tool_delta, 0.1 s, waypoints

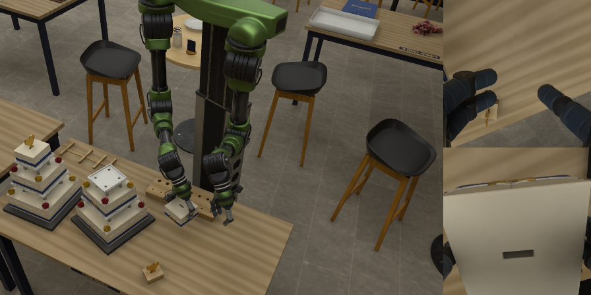R -65 1383 1169, 1 100 -1, -73 1 69, 95, tips 0 -55 146, 12 56 147, -12 56 147. L 94 1261 1036, 0 100 0, 53 0 -85, 38, tips 0 28 145, 12 -27 146, -12 -27 147. Base. Camera 2293, 5 66 75, 100 -7 0

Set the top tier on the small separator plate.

R522529462499500502485t500517501i500486501m500486501 L500500500500500501501t500500500i500499500m500500500 B500500500
